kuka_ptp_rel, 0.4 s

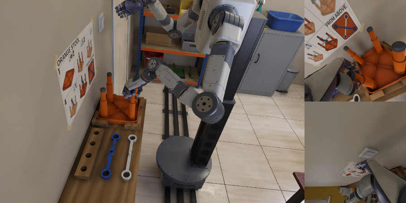R joints 26 32 -12 124 -105 56 -81, 505 -65 544, -3 99 14, 90 8 -43, 96, tips 15 -12 123, 21 106 124, 4 106 125, -13 107 122, -28 104 102. L joints 12 52 -44 127 12 -75 61, 426 223 182, -1 1 -100, -100 -5 1, 19, tips 16 -30 124, 24 -64 125, 6 -63 125, -10 -40 62, -21 -39 56. Torso joints 886. Base. Camera 347 1073 839, -2 -78 -62, -99 -5 10

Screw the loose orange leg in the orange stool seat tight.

R: PTP_REL {A1 -0.12, A2 -0.06, A3 -0.10, A4 0.07, A5 -0.17, A6 -0.08, A7 -0.02}
L: PTP_REL {A1 14.42, A2 11.45, A3 -13.04, A4 -8.01, A5 35.35, A6 28.32, A7 -48.47}
L: GRIP(4.3)
L: SET_thumb({thumb_x -1.2, thumb_y 1.7, thumb_z 0.5})
L: SET_middle({middle_x 0.8, middle_y -0.2, middle_z 0.4})
L: SET_ring({ring_x 0.2, ring_y -0.7, ring_z -3.1})
L: SET_little({little_x -0.7, little_y -1.2, little_z -1.9})
SET_torso({t1 1.1})
